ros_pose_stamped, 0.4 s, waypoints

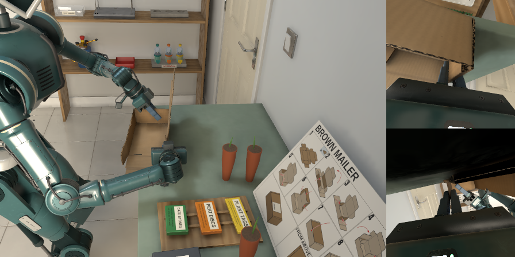R 489 -88 885, 1 95 -30, -100 1 0, 5. L 469 112 886, 62 -8 -78, 9 100 -3, 10. Base. Camera 412 -1056 1609, 14 82 -55, 99 -14 5
right_pose: {position: {x: 0.4895, y: -0.0879, z: 0.8854}, orientation: {x: -0.568, y: 0.573, z: 0.415, w: 0.420}}
right_gripper: {position: 0.0054}
left_pose: {position: {x: 0.4688, y: 0.1121, z: 0.8864}, orientation: {x: 0.037, y: 0.944, z: -0.028, w: 0.328}}
left_gripper: {position: 0.0102}
base: {forward: 0.0000, left: 0.0000, turn_left: 0.000}

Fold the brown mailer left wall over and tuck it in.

right_pose: {position: {x: 0.4879, y: -0.0851, z: 0.8849}, orientation: {x: -0.572, y: 0.568, z: 0.421, w: 0.416}}
right_gripper: {position: 0.0000}
left_pose: {position: {x: 0.4754, y: 0.1166, z: 0.8793}, orientation: {x: 0.047, y: 0.943, z: -0.021, w: 0.328}}
left_gripper: {position: 0.0004}
base: {forward: 0.0001, left: 0.0000, turn_left: 0.000}
